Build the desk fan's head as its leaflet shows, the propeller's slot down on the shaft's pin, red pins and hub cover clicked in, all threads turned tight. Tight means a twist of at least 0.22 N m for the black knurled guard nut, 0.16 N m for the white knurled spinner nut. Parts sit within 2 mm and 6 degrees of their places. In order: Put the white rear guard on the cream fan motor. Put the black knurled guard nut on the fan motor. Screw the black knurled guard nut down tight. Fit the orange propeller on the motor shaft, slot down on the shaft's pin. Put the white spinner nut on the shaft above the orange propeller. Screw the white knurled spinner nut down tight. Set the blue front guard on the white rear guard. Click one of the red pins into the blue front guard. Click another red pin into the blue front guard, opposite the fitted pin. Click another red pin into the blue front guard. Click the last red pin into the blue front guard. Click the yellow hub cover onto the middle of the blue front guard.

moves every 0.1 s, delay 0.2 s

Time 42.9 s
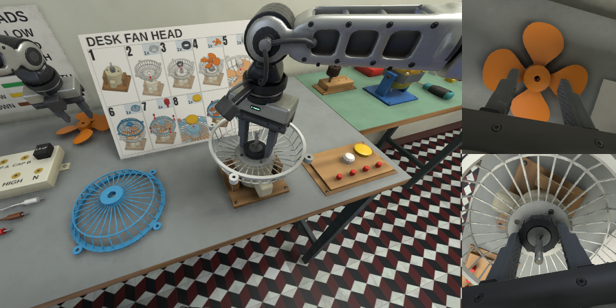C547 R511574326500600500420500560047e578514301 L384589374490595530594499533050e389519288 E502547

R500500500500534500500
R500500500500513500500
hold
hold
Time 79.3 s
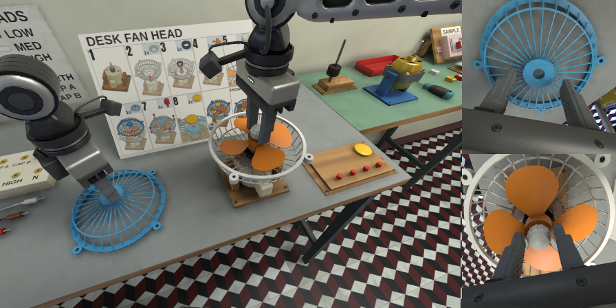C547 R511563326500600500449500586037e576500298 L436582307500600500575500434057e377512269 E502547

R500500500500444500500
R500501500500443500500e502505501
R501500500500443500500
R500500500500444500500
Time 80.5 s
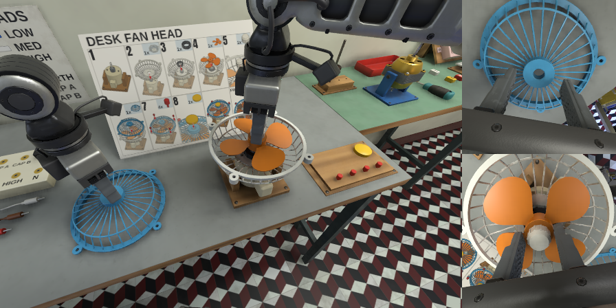C547 R511563326500600500497500400037e578511301 L436582307500600500575500434057e377512269 E502547

R500500500500444500500
R500500500500443500500
R500500500500443500500
R500500500500444500500
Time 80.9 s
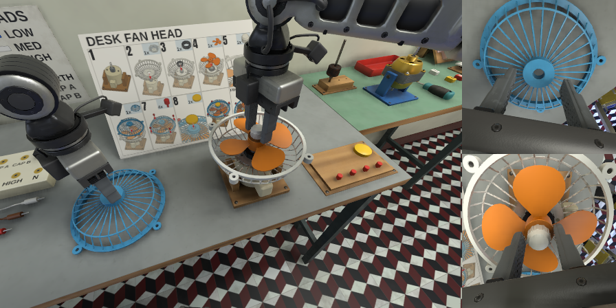C547 R511563326500600500572500430037e578513301 L436582307500600500575500434057e377512268 E502547

R500501500500444500500
R500500500500443500500e501502500
R500500500500443500500
R500500500500444500500
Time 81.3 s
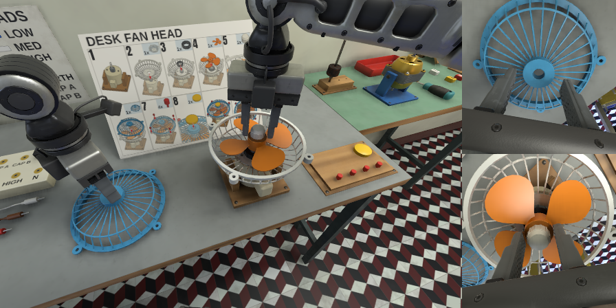C547 R511563326500600500600500506037e578515301 L436582307500600500575500434057e377512268 E502547

R500501500500448500500
R500500500500467500500
R500500500500491500483
R500500500500521500500
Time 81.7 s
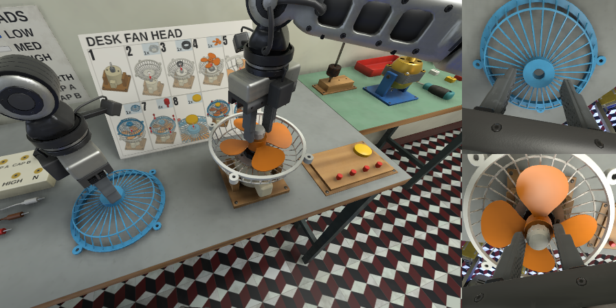C547 R511563326500600500573500569037e578517302 L436582307500600500575500434057e377512268 E502547

R500500500500544500500
R500500500500554500500
R500500500500556500500e500493499
R500500500500557500492
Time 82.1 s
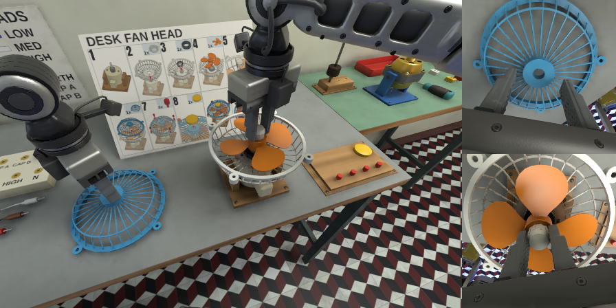C547 R511563326500600500590500543026e578516302 L436582307500600500575500434057e377512269 E502547

R500500500500557500500
R501500500500557500500
R501500500500556500500
R501500500500556500500
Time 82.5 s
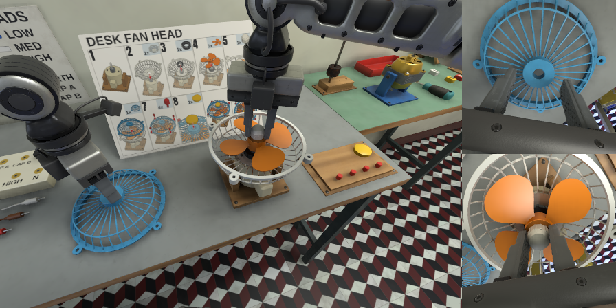C547 R511563326500600500593500463026e578514301 L436582307500600500575500434057e377512269 E502547

R501500500500557500500e501492498
R501500500500557500500
R501500500500556500500
R501500500500556500500
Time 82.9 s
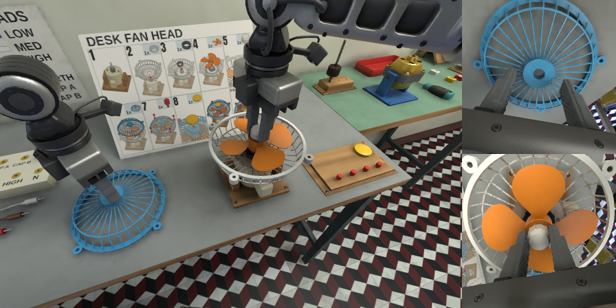C547 R511563326500600500535500407026e578511301 L436582307500600500575500434057e377512269 E502547

R501500500500557500500
R501500500500557500500e500492498
R501500500500556500500
R501500500500556500500
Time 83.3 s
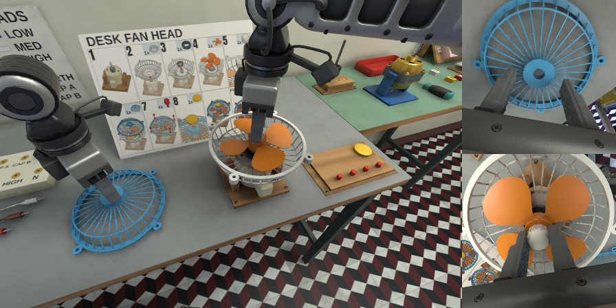C547 R511563326500600500455500411026e578509300 L436582307500600500575500434057e377512269 E502547

R501500500500557500500
R501500499500557500500
R500500499500556500500e499489497
R500500499500556500500
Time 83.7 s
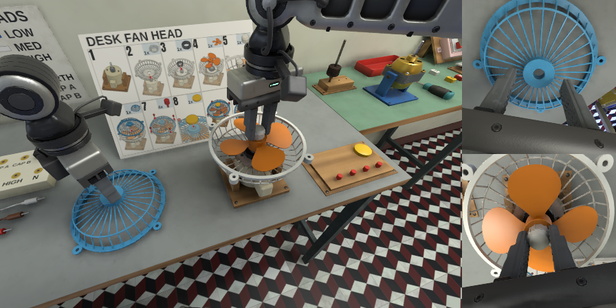C547 R511563326500600500404500472026e578506299 L436582307500600500575500434057e377512269 E502547

R500500499500557500500
R500500499499557500500
R500500499499556500500
R500500500500556500500
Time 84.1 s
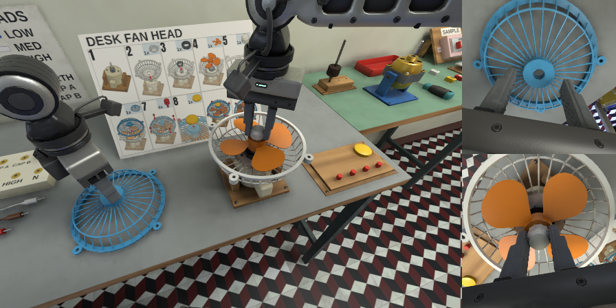C547 R511563326500600500410500543026e577503298 L436582307500600500575500434057e377512268 E502547

R500500500500553500511
R500500500500534500500
hold
hold
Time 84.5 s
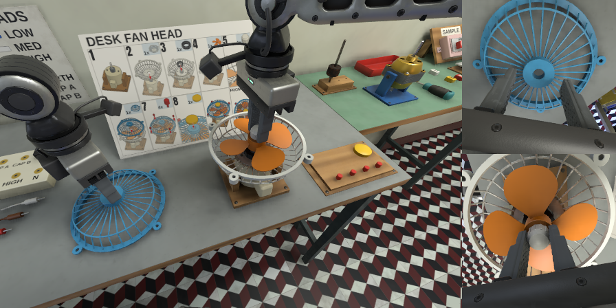C547 R511563326500600500475500597037e576499297 L436582307500600500575500434057e377512269 E502547

hold
hold
R500500500500477500500e500501500
R500500500500454500500
R500500500500445500500
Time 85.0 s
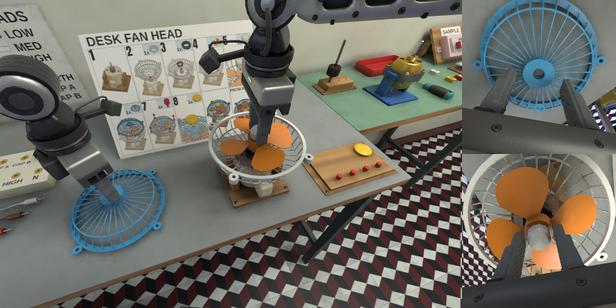C547 R511563326500600500476500597037e576499297 L436582307500600500575500434057e377512269 E502547

R500500500500444500500
R500500500500444500500
R500500500500444500500
R501500500500443499500
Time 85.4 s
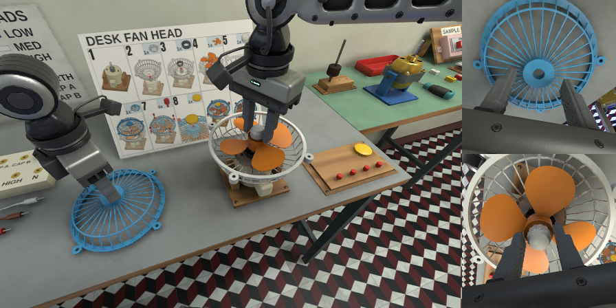C547 R511563326500600500419500559037e577502298 L436582307500600500575500434057e377512268 E502547

R501500500500443500500
R500500500500444500500e502505501
R500500500500444500500
R499500500500443500500
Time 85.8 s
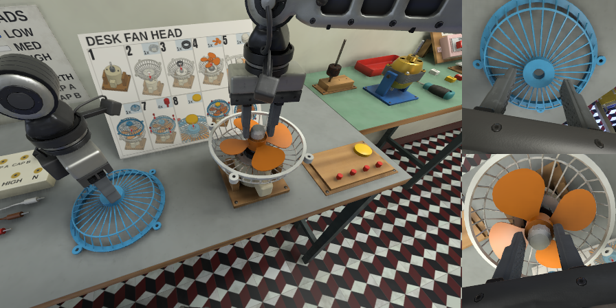C547 R511563326500600500402500480037e578506299 L436582307500600500575500434057e377512268 E502547

R500501500500444500500
R500500500501444500500
R500500500500444500500
R500500500500443500500
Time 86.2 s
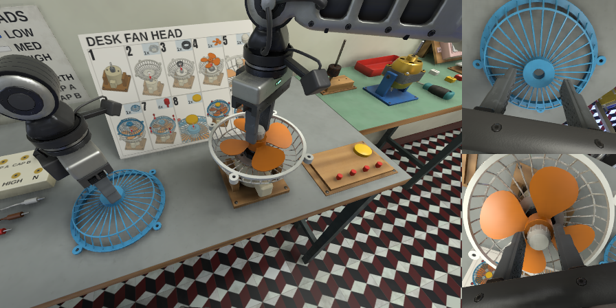C547 R511563326501600500457500410037e578510300 L436582307500600500575500434057e377512268 E502547

R500500500500443500500e502503500
R500500500500444500500
R500500500500444500500
R500500500500444500500
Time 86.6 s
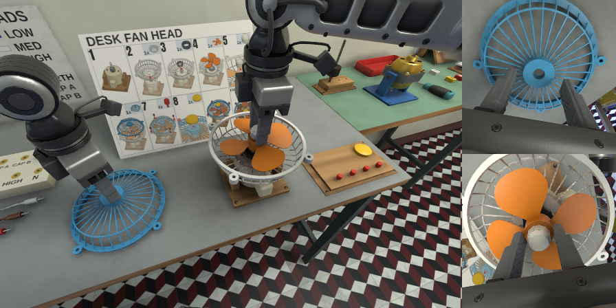C547 R511563326500600500528500404037e578512301 L436582307500600500575500434057e377512268 E502547

R500500500500444500500
R500500500500443500500
R500500500500443500500
R500500500500444500500
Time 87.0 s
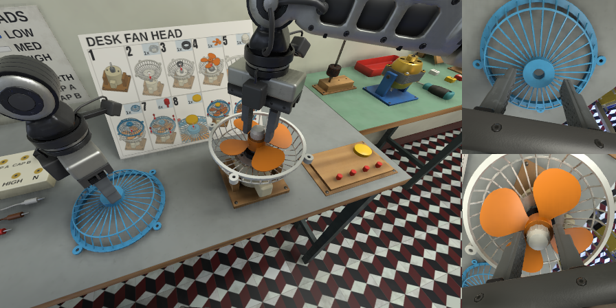C547 R511563326500600500589500455037e578514301 L436582307500600500575500434057e377512269 E502547

R500500500500444500500e501503500
R500500500500444500500
R500500500500447500500
R500500500500466500500
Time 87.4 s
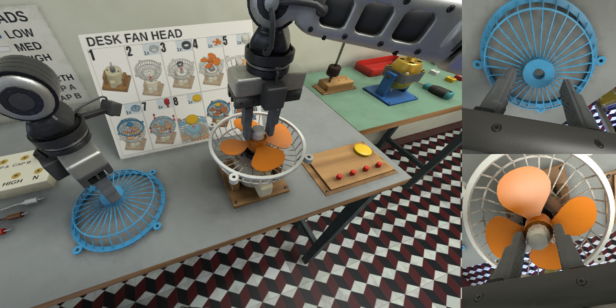C547 R511563326500600500589500545037e578517301 L436582307500600500575500434057e377512269 E502547

R500500500500491500484
R500500500500521500500
R500500500500544500500
R500500500500555500500e500493499
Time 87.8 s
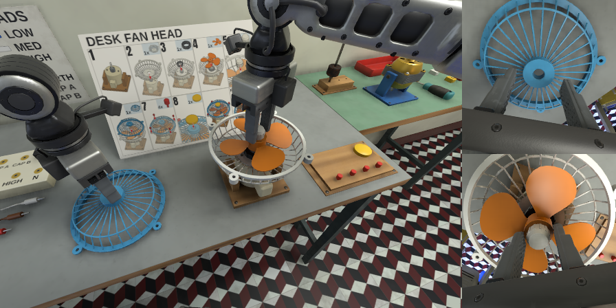C547 R511563326499600500568501573026e578517302 L436582307500600500575500434057e377512269 E502547

R500500501500557500500
R500500501500557500492
R500500501500557500500
R500500501500557500500
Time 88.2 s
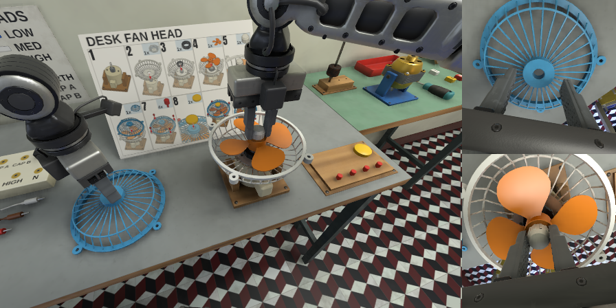C547 R511563326499600500600501503026e578515301 L436582307500600500575500434057e377512269 E502547

R501500501500557500500
R501500501499557500500e499492499
R501501500499557500500
R501501500500557500500
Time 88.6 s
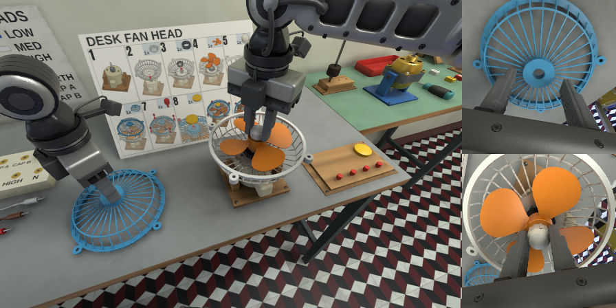C547 R511563326500600501570501428026e578513301 L436582307500600500575500434057e377512269 E502547

R501501500500556500500
R501500500499556500500
R501500500499557500500
R501500500499557500500
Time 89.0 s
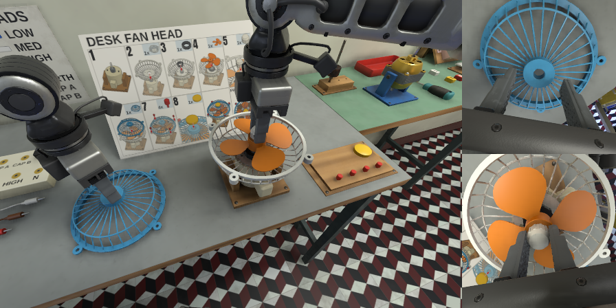C547 R511563326500600501494501400026e578511300 L436582307500600500575500434057e377512269 E502547

R501500500499557500500e499491498
R501500499499557500500
R501500499499557500500
R501501499499557500500
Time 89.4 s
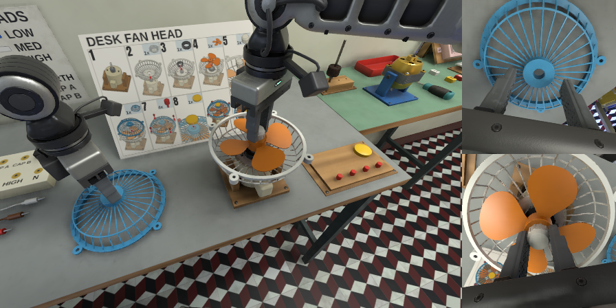C547 R511563326500600501429501429026e578508300 L436582307500600500575500434057e377512269 E502547

R501501499499555500500
R500500499499547500500
R500500499500539500500
R500500499500535500500e499493498
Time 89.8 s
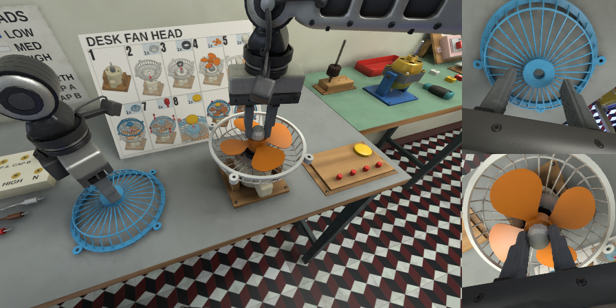C547 R511563326501600500400501504026e577505299 L436582307500600500575500434057e377512269 E502547

R500500499500532500500
R500500500500521500500
hold
hold
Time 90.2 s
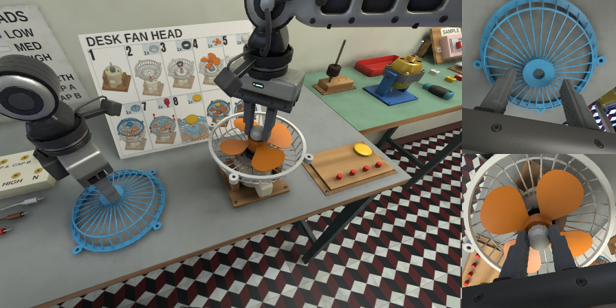C547 R511563326500600500417500556026e577503299 L436582307500600500575500434057e377512269 E502547

R501500500500501500504
hold
R501500500500502500500
R500500500500512500500
R500500500500521500500
